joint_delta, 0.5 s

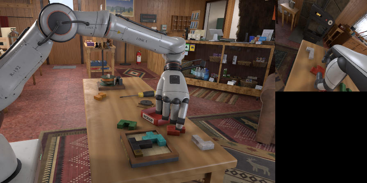R joints -6 36 71 -70 115 87, 654 -60 32, 1 -1 -100, -43 -90 1, 27, tips 24 33 155, 23 101 157, 9 62 105, -14 57 93, -30 56 85. Torso joints 329. Base. Camera 307 -614 361, 32 90 -31, 95 -32 3

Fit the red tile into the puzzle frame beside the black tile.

R501500508511482512499t499500500i500500500m500500499r500500500l500500500 B500500500
